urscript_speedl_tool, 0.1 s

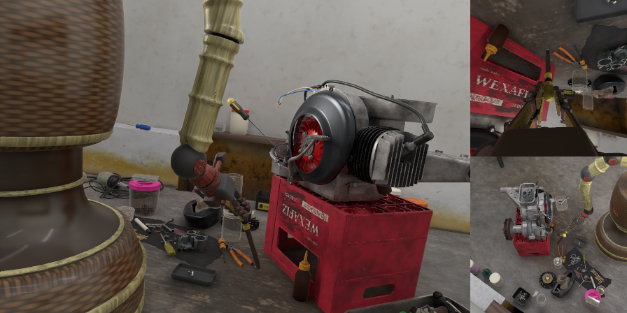R 47 333 945, 49 61 62, -86 21 47, 21. Camera 538, 2 18 98, 100 -10 0

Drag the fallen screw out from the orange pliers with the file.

speedl(in_tool([0.000, 0.000, 0.000, 0.05, 0.03, 0.01]), a=5)
rq_move(254)
